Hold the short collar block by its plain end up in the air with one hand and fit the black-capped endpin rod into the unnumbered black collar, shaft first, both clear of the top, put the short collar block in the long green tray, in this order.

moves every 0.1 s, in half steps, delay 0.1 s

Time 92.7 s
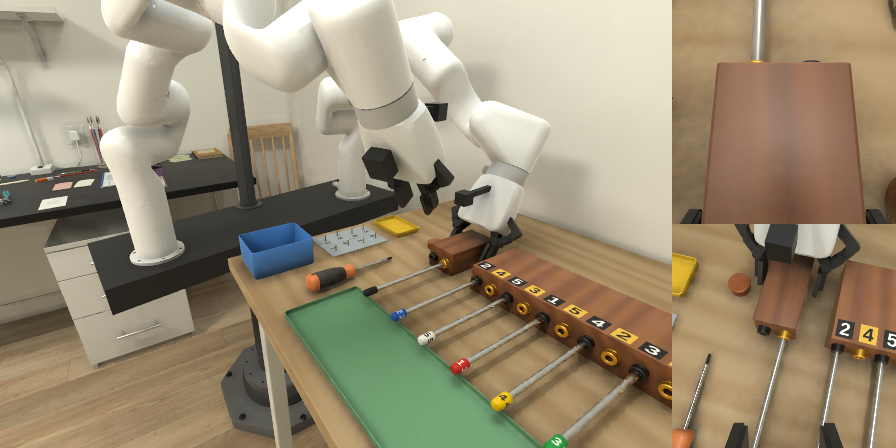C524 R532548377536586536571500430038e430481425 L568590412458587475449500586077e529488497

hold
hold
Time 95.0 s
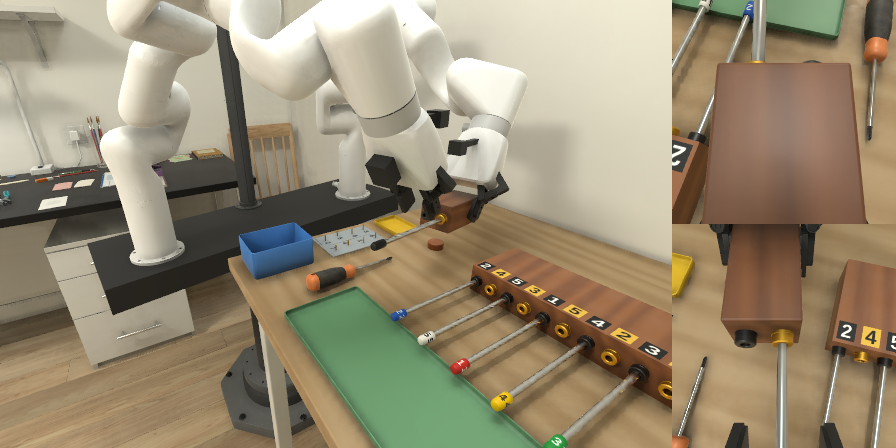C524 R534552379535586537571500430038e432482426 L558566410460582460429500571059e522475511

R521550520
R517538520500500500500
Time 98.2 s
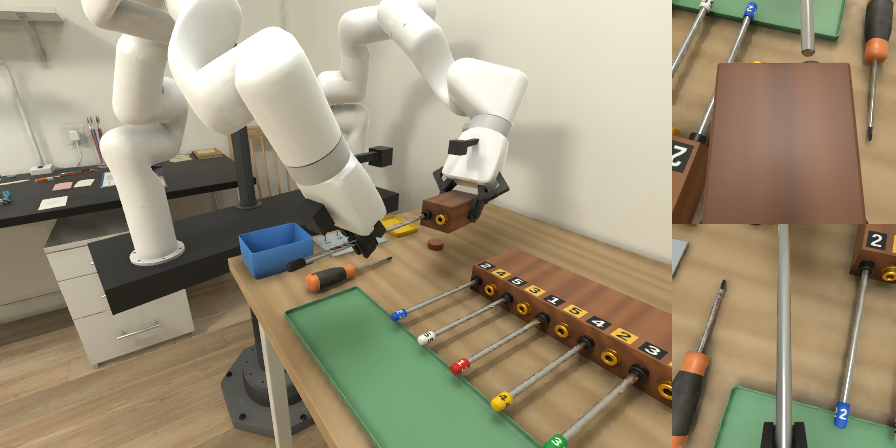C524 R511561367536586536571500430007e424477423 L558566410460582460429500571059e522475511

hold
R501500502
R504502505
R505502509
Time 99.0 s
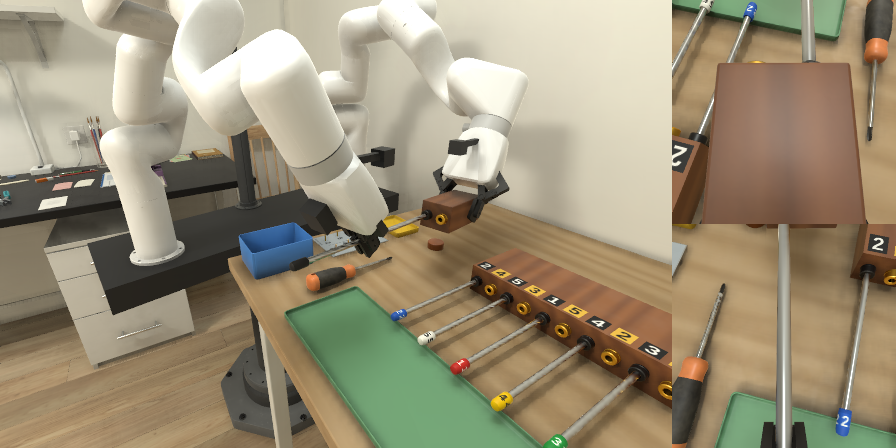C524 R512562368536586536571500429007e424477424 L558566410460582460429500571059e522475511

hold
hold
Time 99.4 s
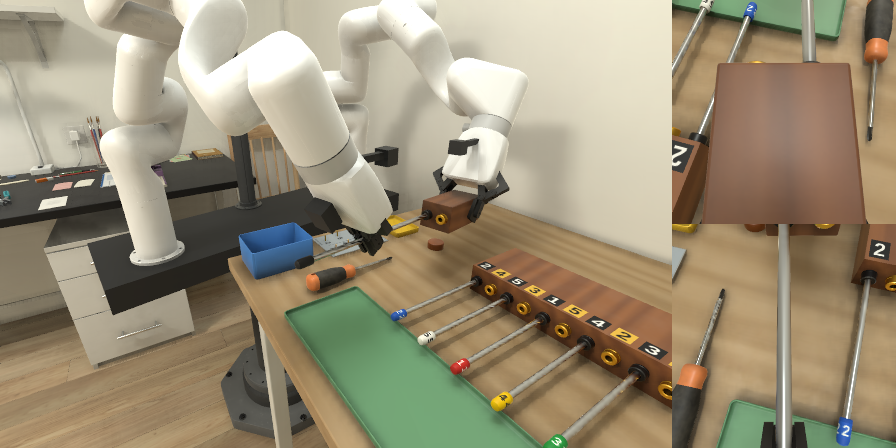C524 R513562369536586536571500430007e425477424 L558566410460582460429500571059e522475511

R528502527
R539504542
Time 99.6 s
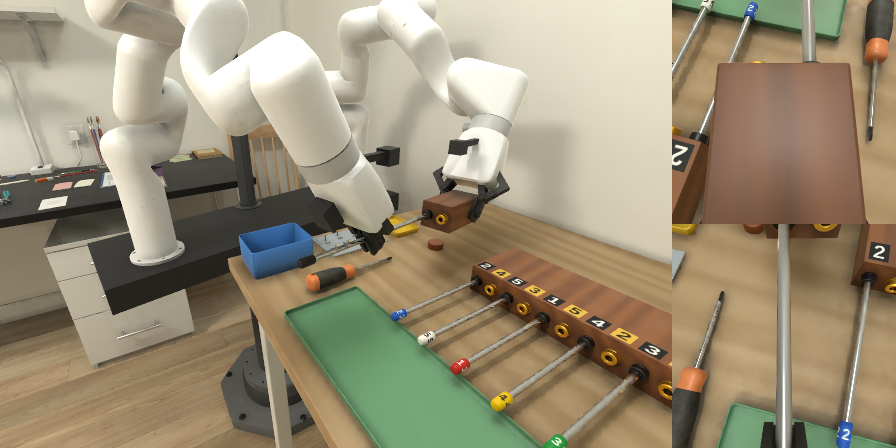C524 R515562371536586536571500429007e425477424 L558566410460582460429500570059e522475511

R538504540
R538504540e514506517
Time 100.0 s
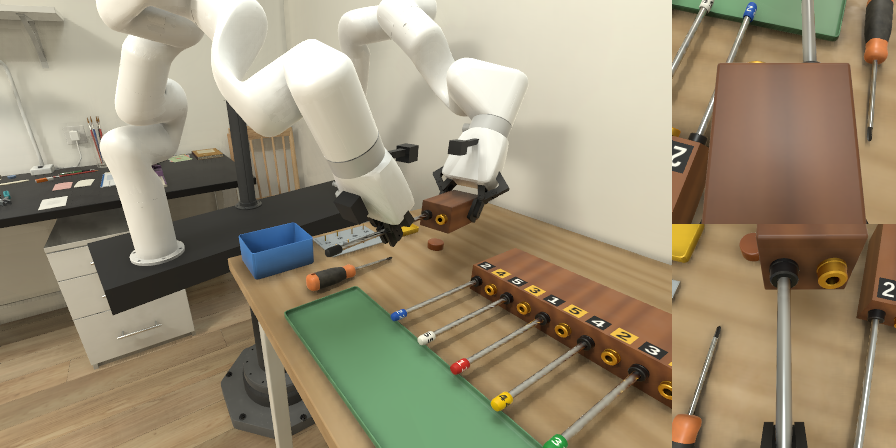C524 R524563380536586537571501430007e427478427 L558566410460582460429500571059e522475511

R538504538
R532504534
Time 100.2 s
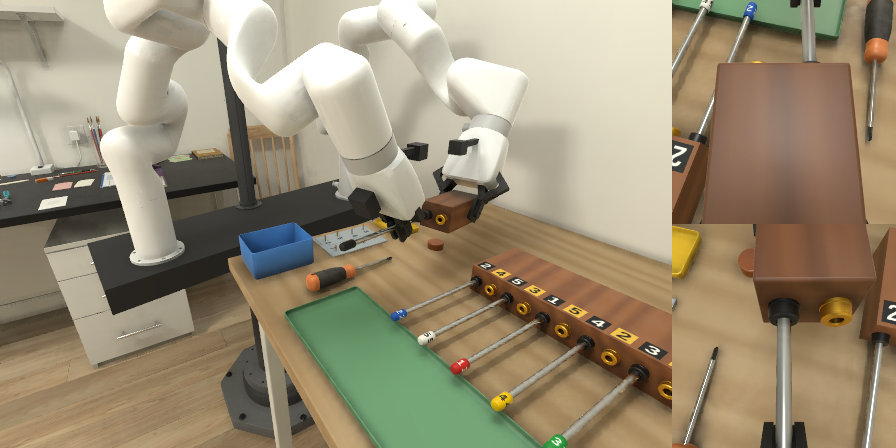C524 R528564384535586536571501430007e429479429 L558566410460582460429500571059e522475511

R526502529
R519502519
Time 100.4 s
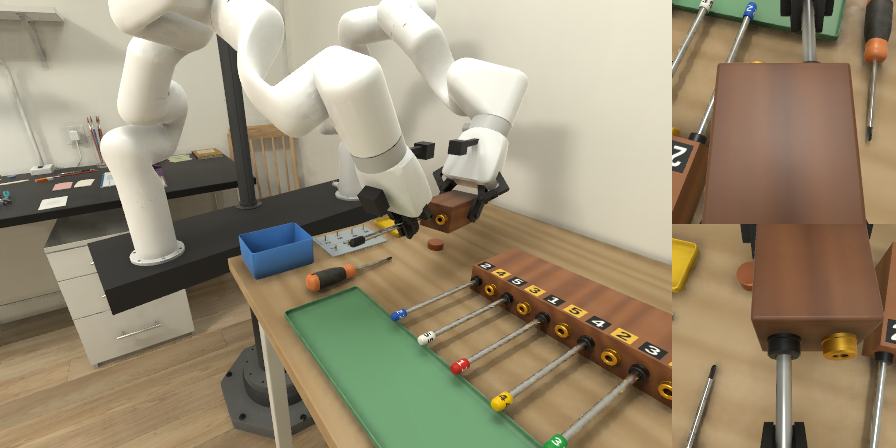C524 R532564388536586536571500430007e430480429 L558566410460582460429500571059e522475511

R512502511
R506502506
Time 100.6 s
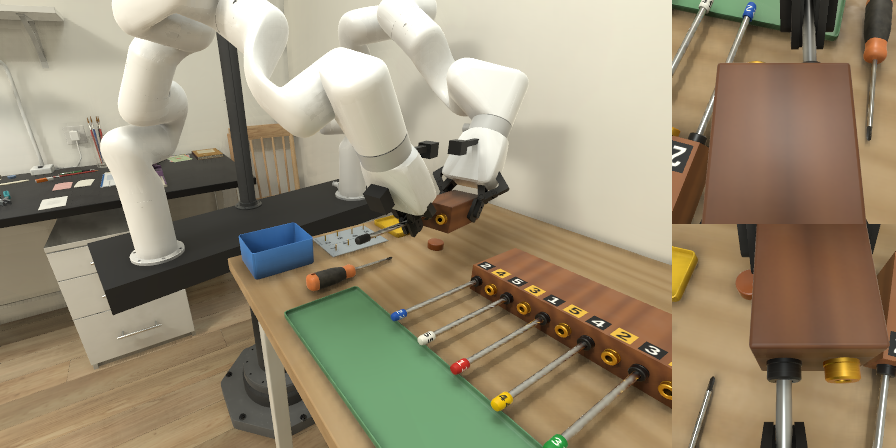C524 R533564390536586536571500429007e431480430 L559566410460582460429500571059e522475511

R504500505
hold
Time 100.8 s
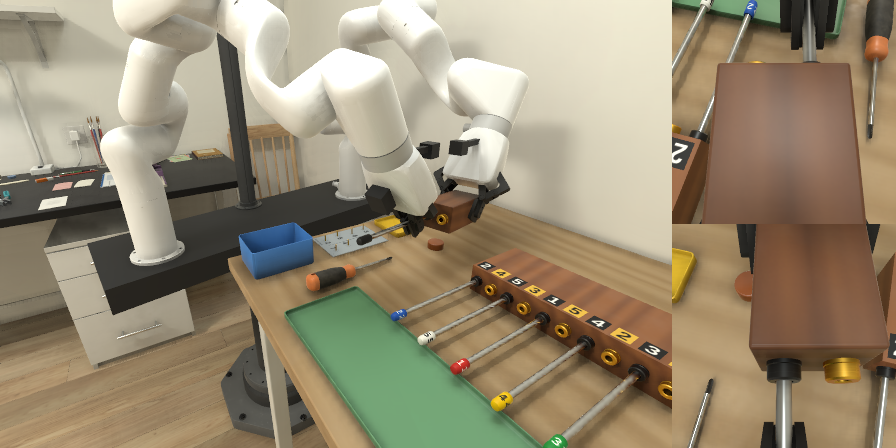C524 R534564390536586536571500429007e431480430 L559566410460582460429500571059e522475511

hold
R499500503500500500531
R498500501
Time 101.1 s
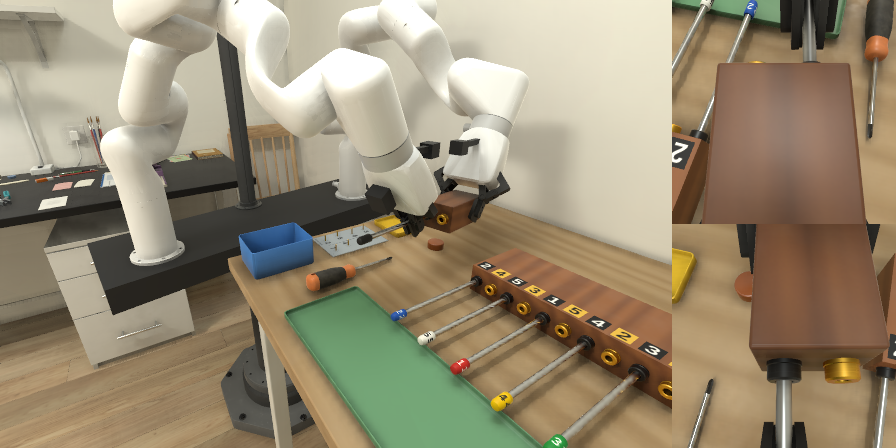C524 R534564390536586536571500429007e431480430 L559566410460582460429500571059e522475511

R497498499
R496494495
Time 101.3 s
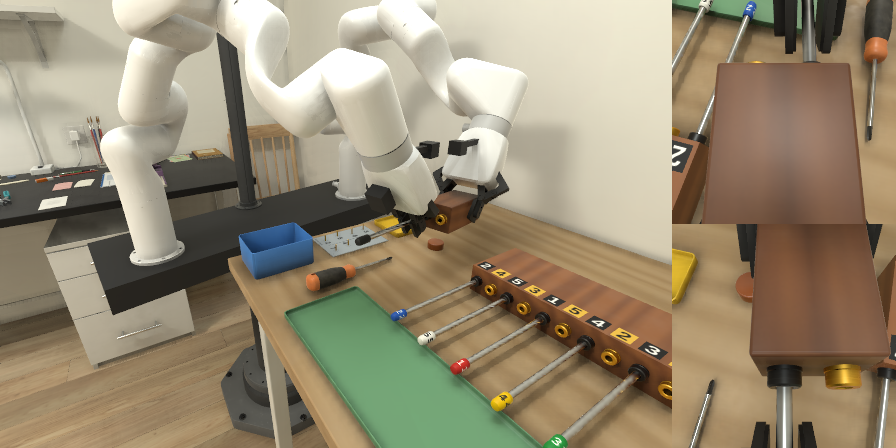C524 R534564390536586536571500430023e431480430 L558566410460582460429500571059e522475511

R489476487
R481456479
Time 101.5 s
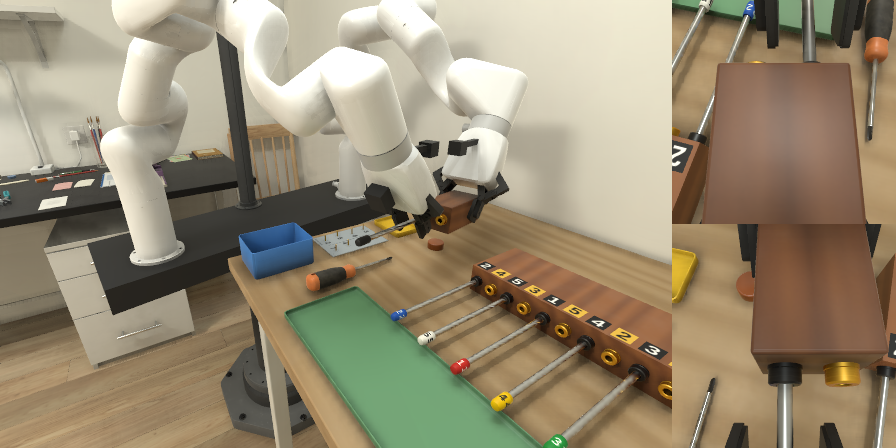C524 R533563390536586536571500430038e431480430 L558566410460582460429500571059e522475511

R467440469500502500500
R452436461500506500506 L497498499498498501500
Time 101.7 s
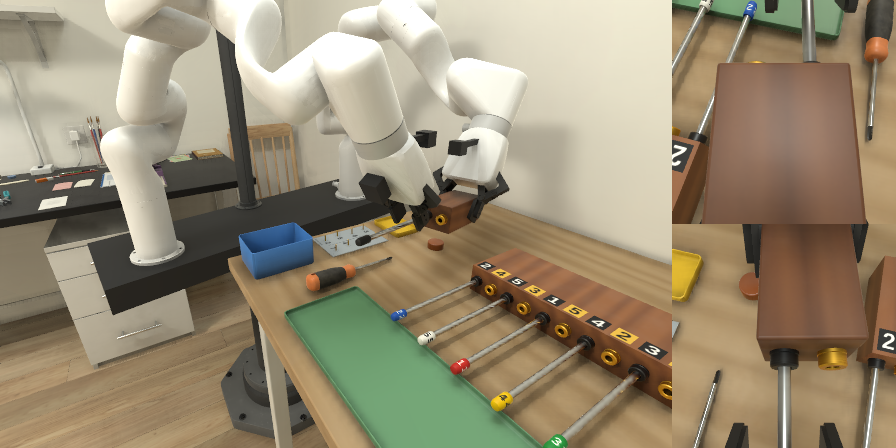C524 R530558387536586536571500429038e429479430 L558566410460582460429500571059e522475511

R433450456500516500500 L487498487500490500500
R420466452501526502509 L472498473501482502500e478498497
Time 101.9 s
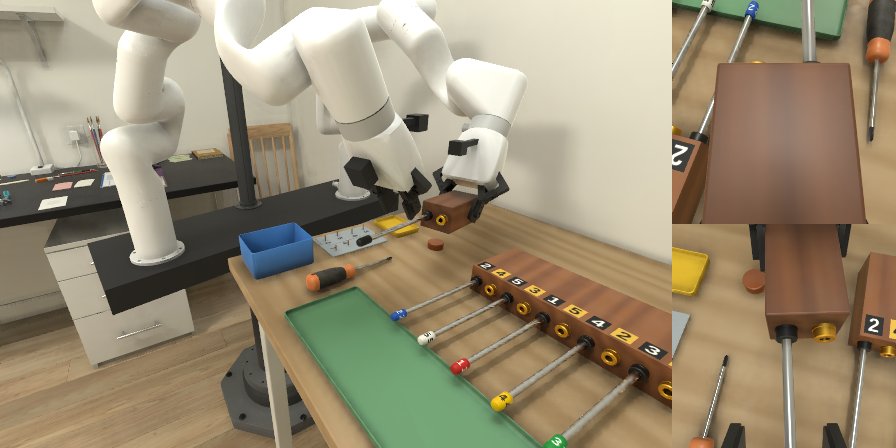C524 R525551382538586534568500427044e424476429 L558566409461582459428500569059e522474511

R411482451501530502500 L455500460501476502500
R406486450501532502506 L450504455500468500500
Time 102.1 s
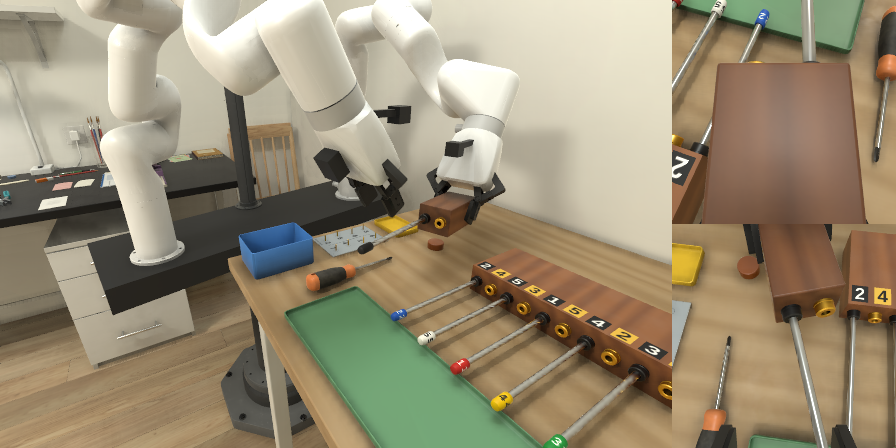C524 R515548377540586531560500420050e418472430 L554566405463582457423499563059e520474511

R409490452501534502500 L447502452500466500500
R409490452499534503506 L446500450500464500500
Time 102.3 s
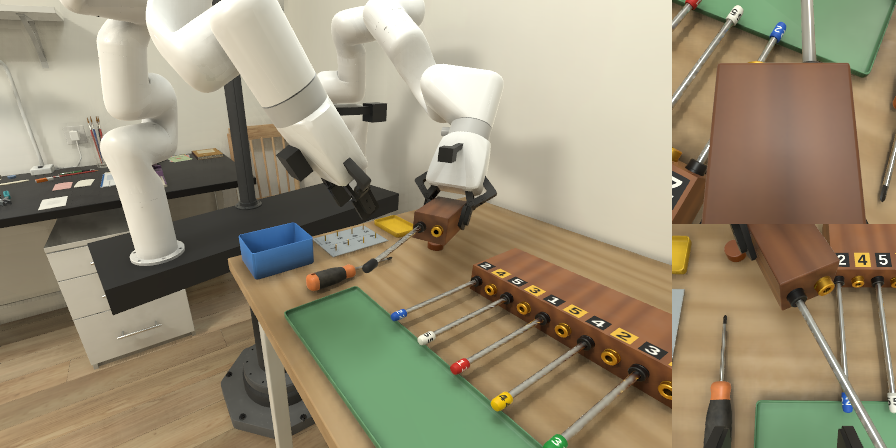C524 R505547372544586525549501413056e410468431 L549567401469583453415499553059e517474511

R408490450499534503500 L450500449502464499500
R406488450498534501506 L449502451502464499500
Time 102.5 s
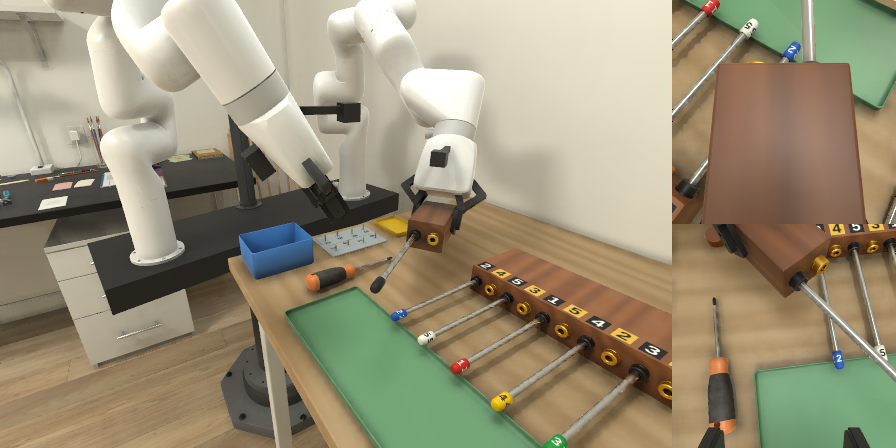C524 R495546366546587519538500407062e402466433 L543567395476583450409498541059e514475510

R407490452501534502500 L448500450500464500500
R406488450501534502507 L449500451500466500500
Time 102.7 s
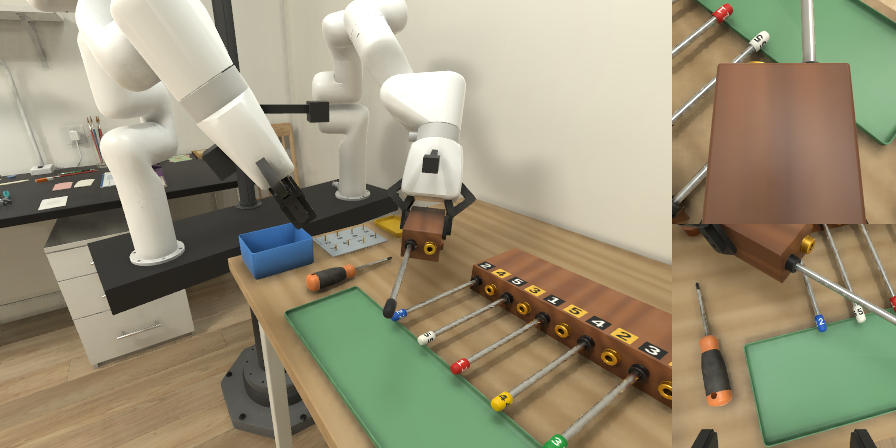C524 R485544361548587513525500403067e394464434 L538568390483584449404498528059e510476508

R409492452499534503500e436498510 L453500452500466500500
R409490452499534503506e439502511 L452500455499466498500
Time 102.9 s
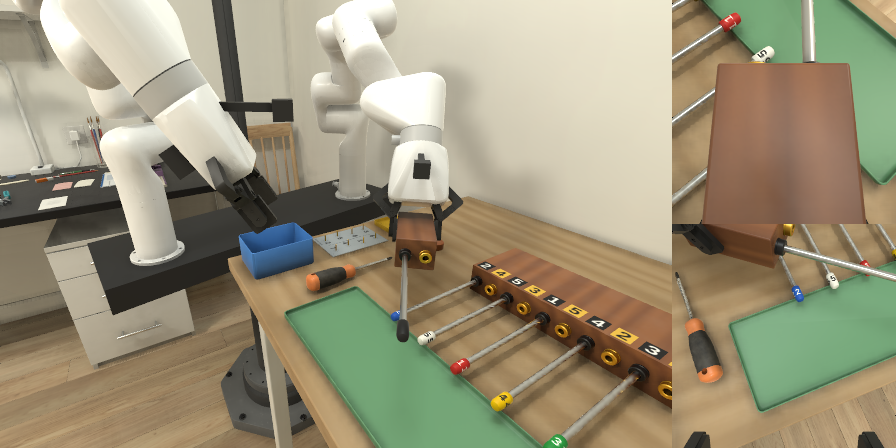C524 R475543356549587507512501401074e387464435 L532568385490585448401498515059e506478506

R408488450501534502500 L447502452499464498500
R406488448501534502506 L447502452500464500500e433542473
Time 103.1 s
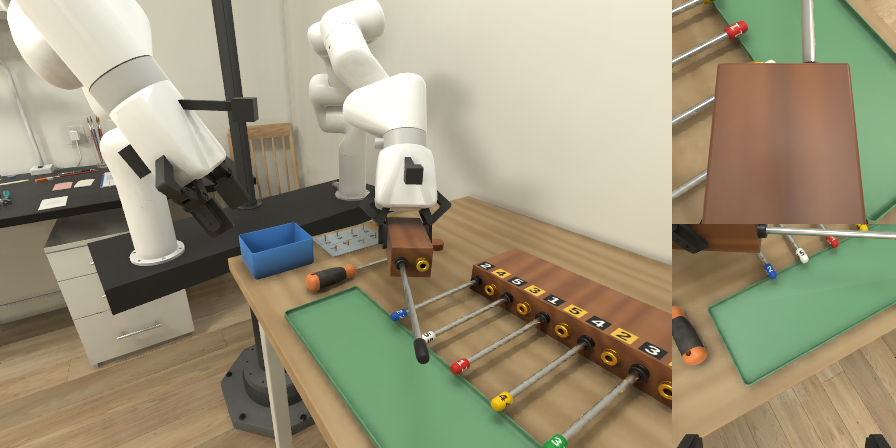C524 R465542351549587500499501400080e380464436 L527569380497585448400498502059e500481503

R407490452499532503500 L451500453500466500500
R409490454498532501504 L449498451499466498500
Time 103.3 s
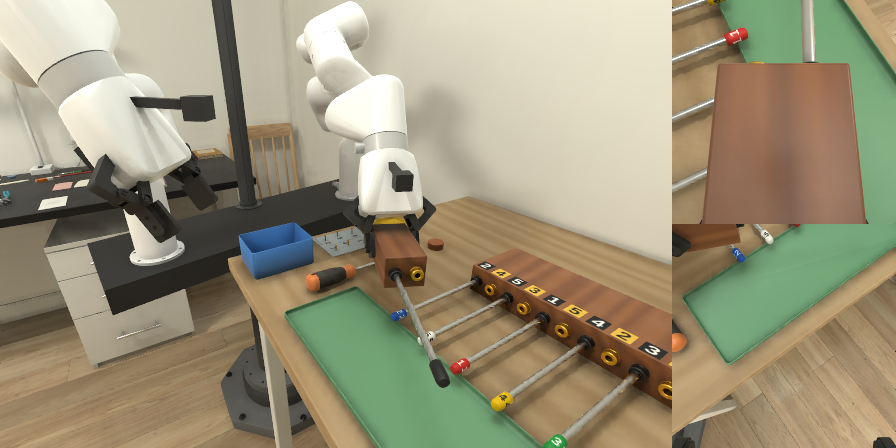C524 R455541345548587494487501401085e375464438 L522569375504586449401498488059e493485500

R424492459498526501500 L448500450499464498500
R444492470501520502500 L446504450500464500500
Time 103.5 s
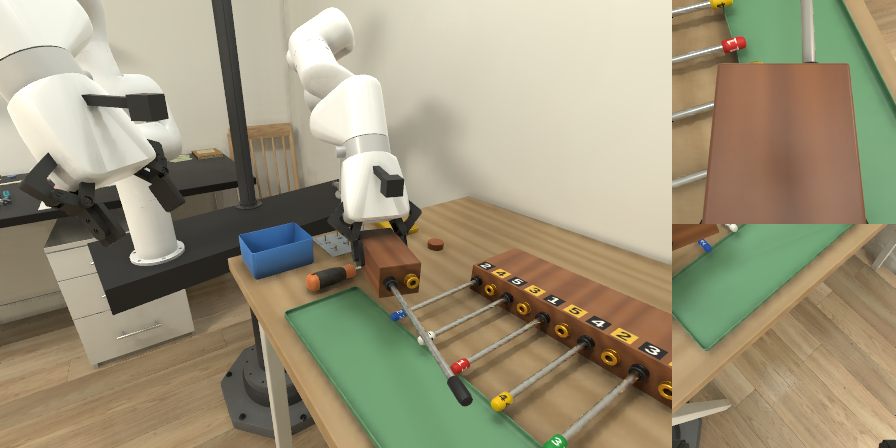C524 R445540340548587488475500403089e371465440 L516569369512586450403499475059e487491497

R472498484 L449512451500464500500
R489498493 L449524453499468498500
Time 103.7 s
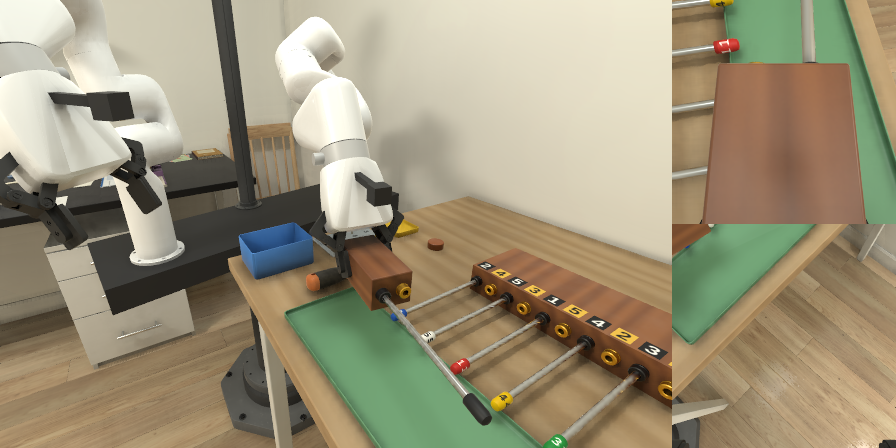C524 R440539338546588485469500405089e370465442 L510570364518587453408499461059e481498494

L459548465497478499500
L476568478497486499500
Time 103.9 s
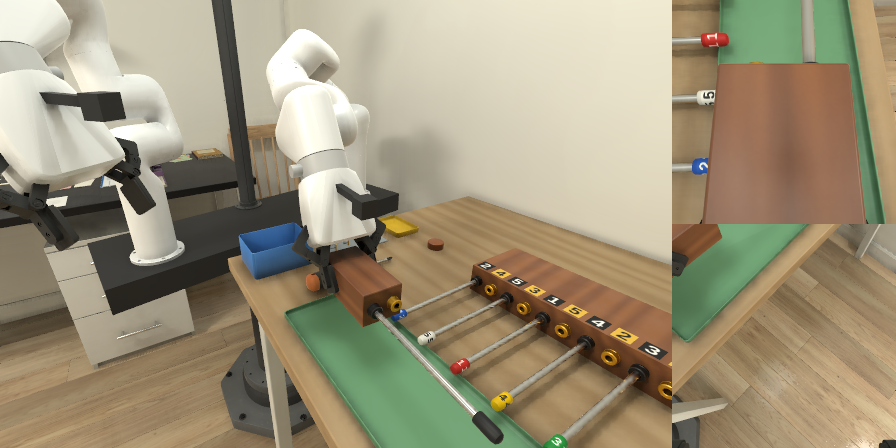C524 R439539337546588485469500405089e370465442 L504574359524587456413500451059e479507490

L495564491
L499548496
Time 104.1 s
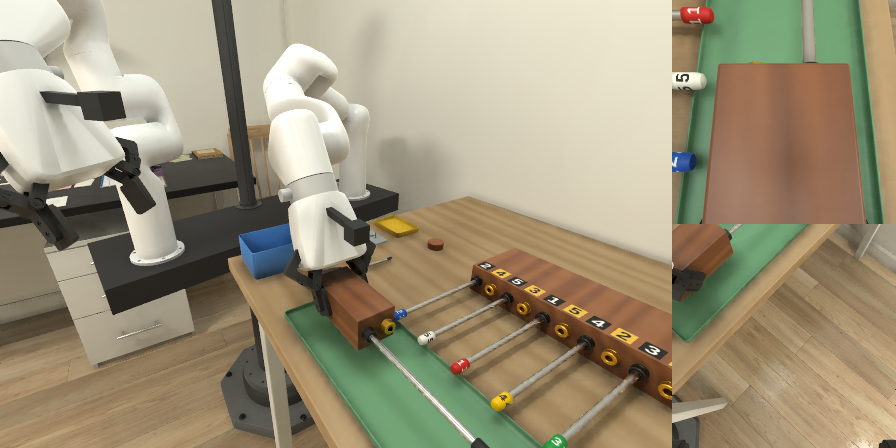C524 R439539337546588485469500405089e370465442 L503583358526587458415500448059e478514488

L499528498
L500520500
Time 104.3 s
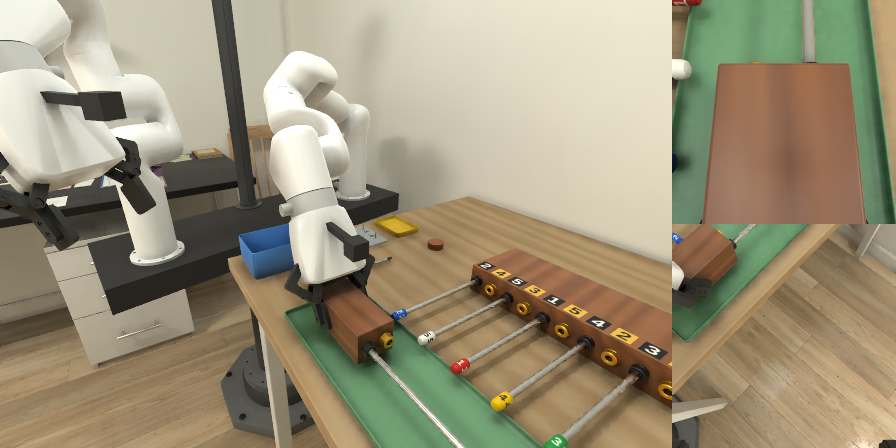C524 R439539337546588485469500405089e370465442 L503587357526586457415500448059e478516487

L502508499
hold
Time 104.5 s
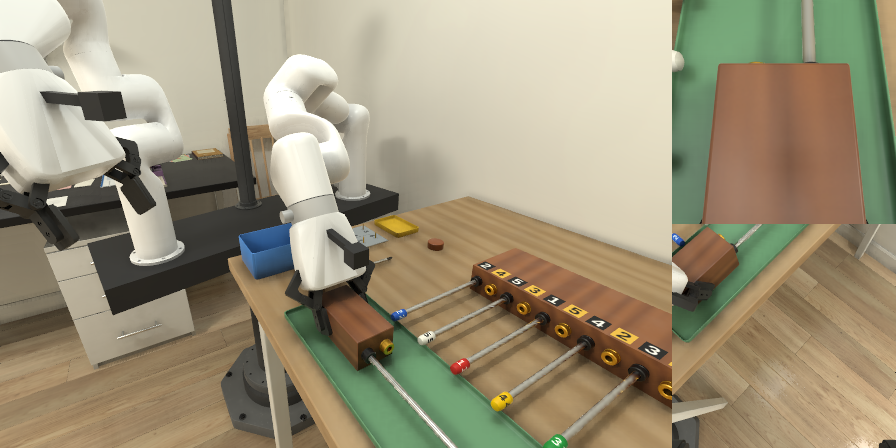C524 R439539337546588485469500405089e370465442 L503589357526586457415500448059e478518486

hold
hold
L500500500502500499518
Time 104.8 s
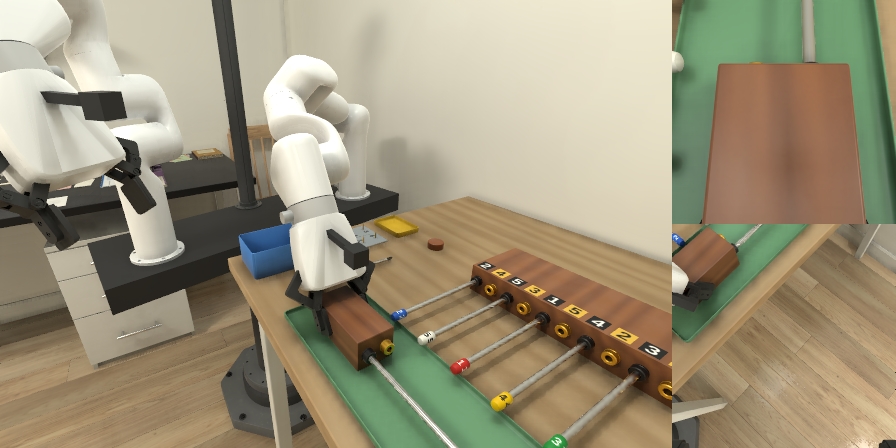C524 R439539337546588485469500405089e371465442 L503589357526586456415500448059e478518486

hold
L501498502
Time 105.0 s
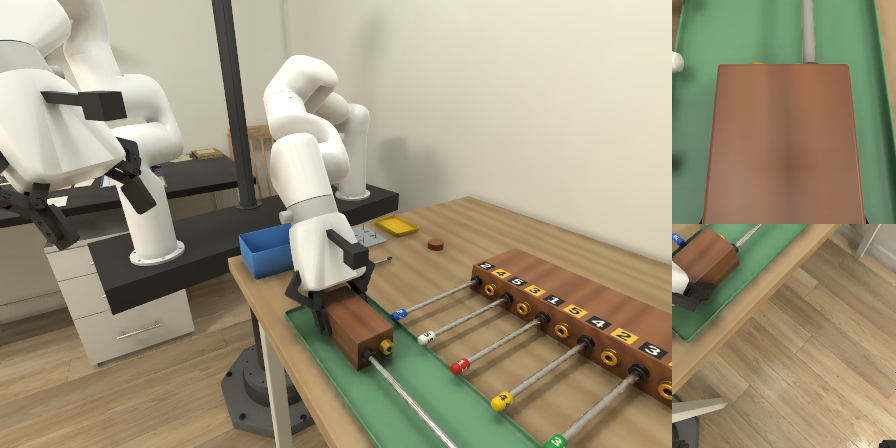C524 R439539337546588485469500405089e371465442 L503589357526586457415500448064e478518486

L499496504
L494478513e485486513
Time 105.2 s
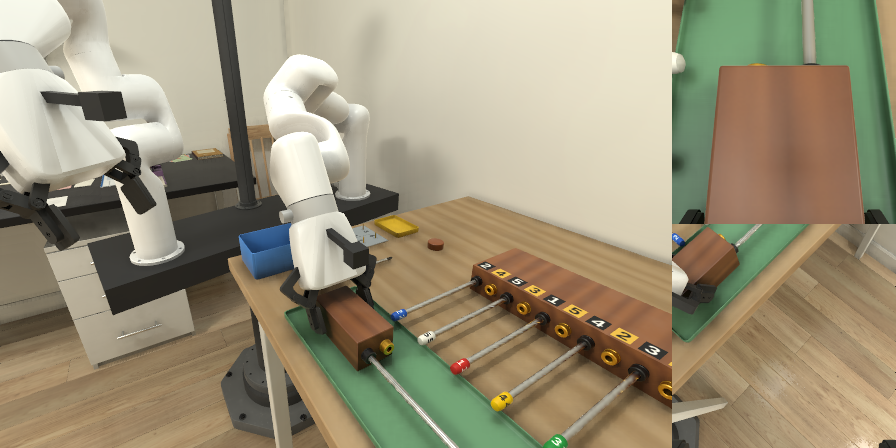C524 R439539337546588485469500405089e371465442 L503588357526586457415500448078e478518486

L486458521
L478436530
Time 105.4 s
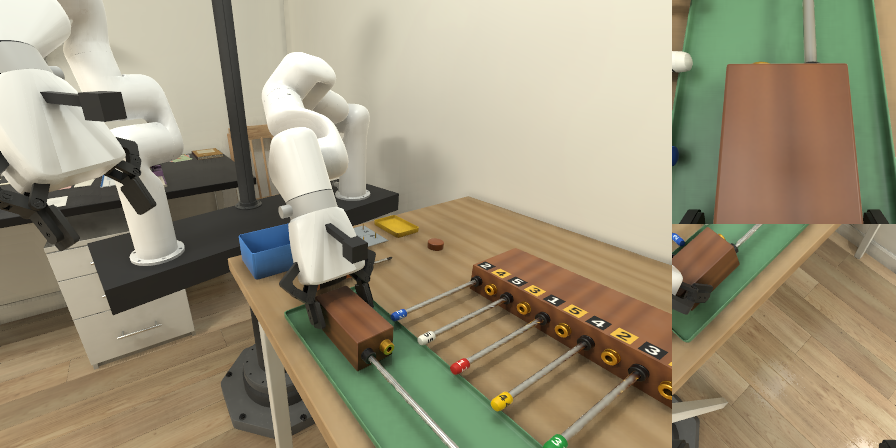C524 R439539337546588485469500405089e370465442 L502586359526586457415500448078e477516487

L479426538500500500507
L474416544
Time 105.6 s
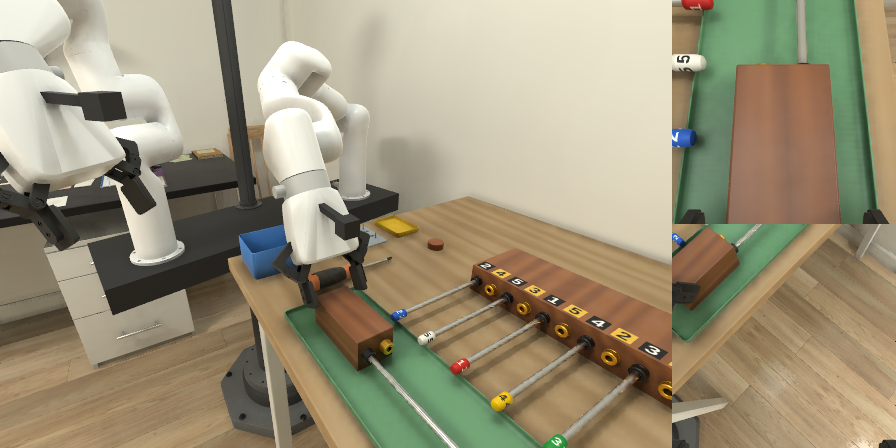C524 R439539337546588485469500405089e371465442 L500578363526586457415500448078e474511491

L472414543502498499511
L477426539502498499500
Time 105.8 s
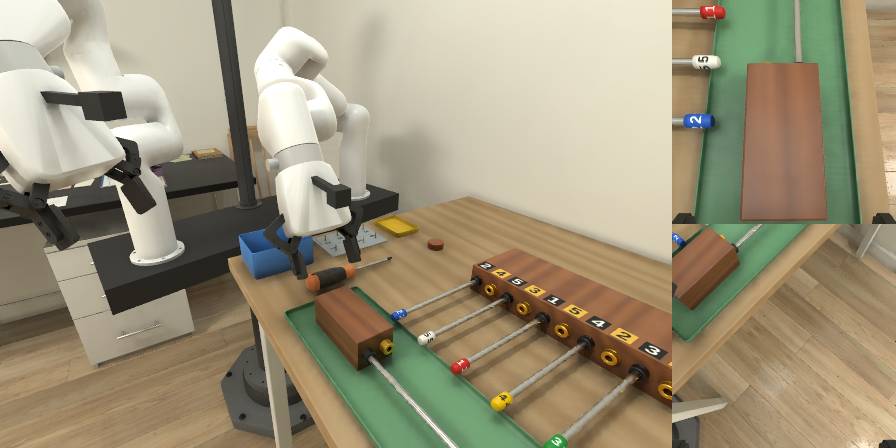C524 R439539337546588485469500405089e371465442 L497569367526586456414499448087e472504496

L484446528
L492472515
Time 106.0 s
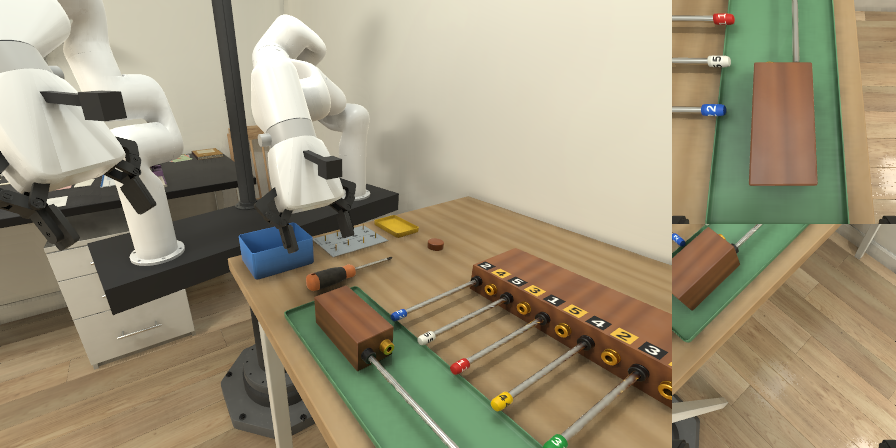C524 R439539337546588485469500405089e371465442 L494561371526586456415500448089e471499501

hold
L498500501
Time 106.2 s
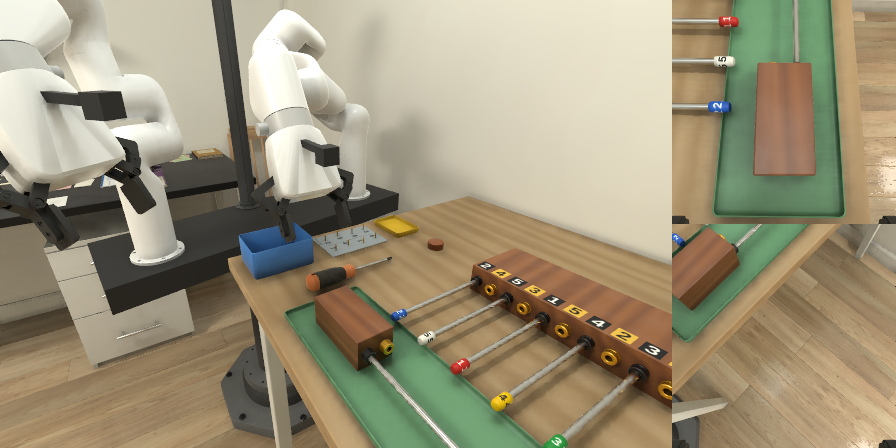C524 R439539337546588485469500405089e371465442 L494559372526586457415500448089e470497503

hold
hold
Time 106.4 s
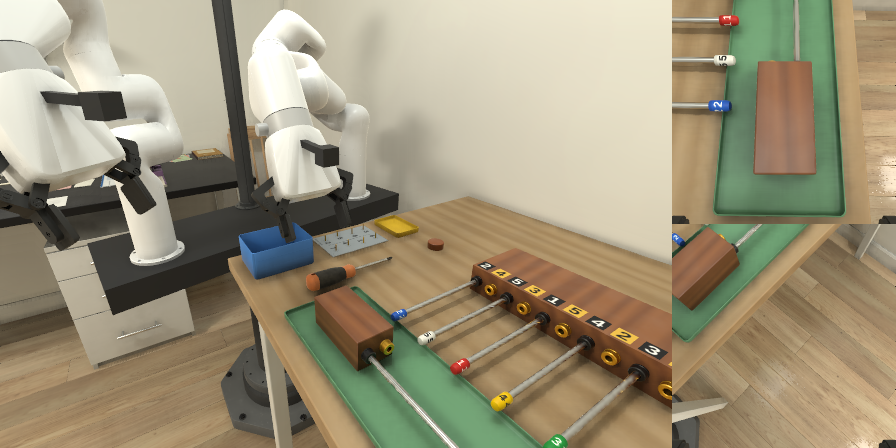C524 R439539337546588485469500405089e371465442 L494559372526586457415500448089e470497503

hold
hold
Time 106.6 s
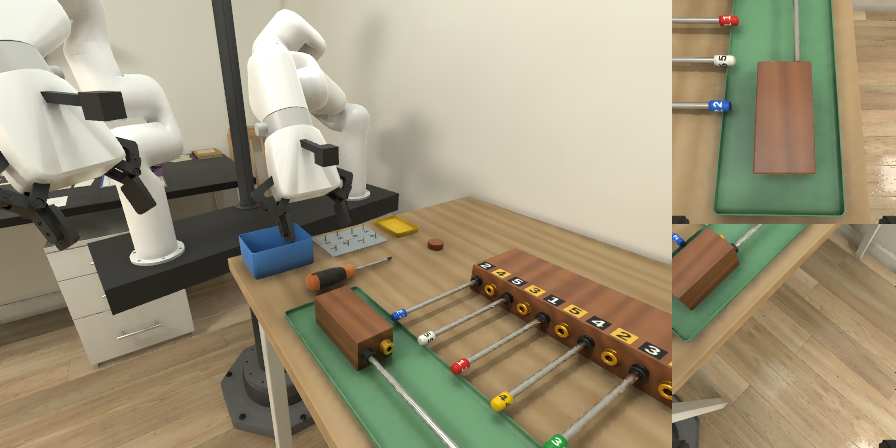C524 R439539337546588485469500405089e370465442 L494559372526586457415500448089e470497503

hold
hold
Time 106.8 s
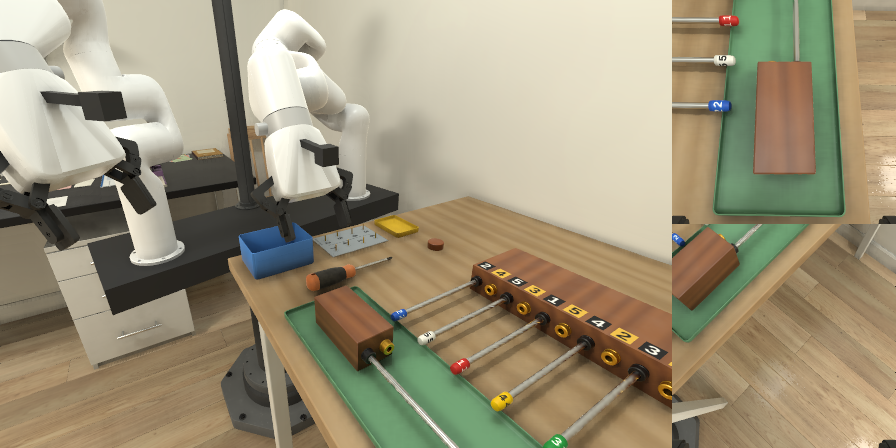C524 R439539337546588485469500405089e370465442 L494559372526586457415500448089e470497503

hold
hold
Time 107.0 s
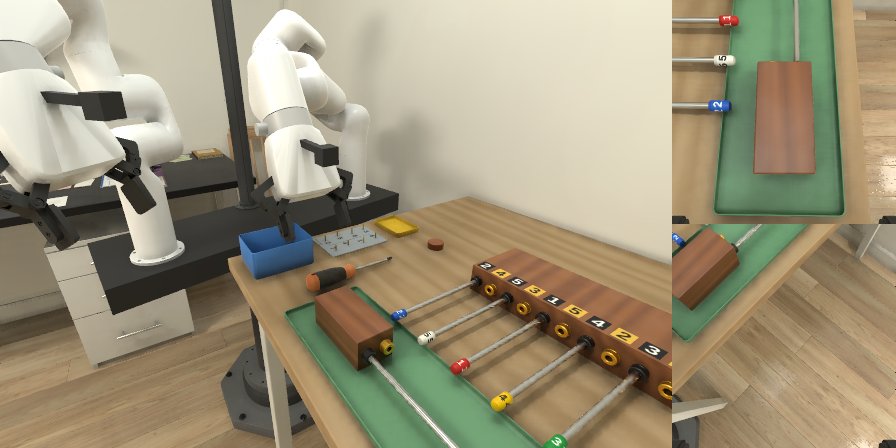C524 R439539337546588485469500405089e370465442 L494559372526586457415500448089e470497503

hold
hold
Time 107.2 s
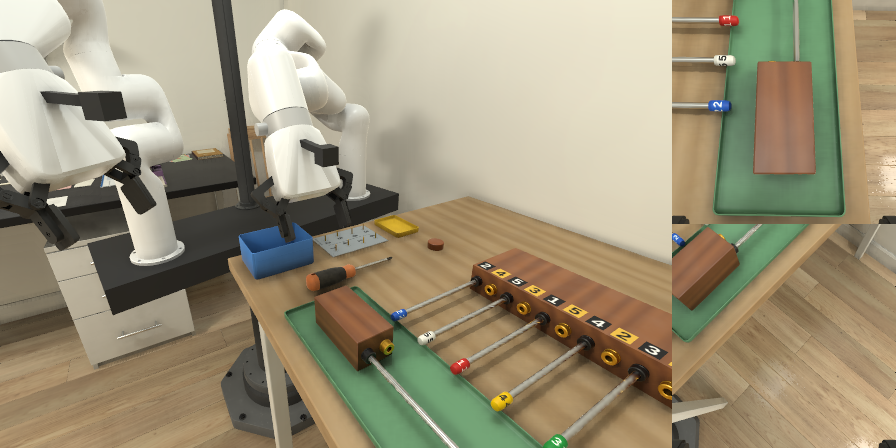C524 R439539337546588485469500405089e370465442 L494559372526586457415500448089e470497503

done
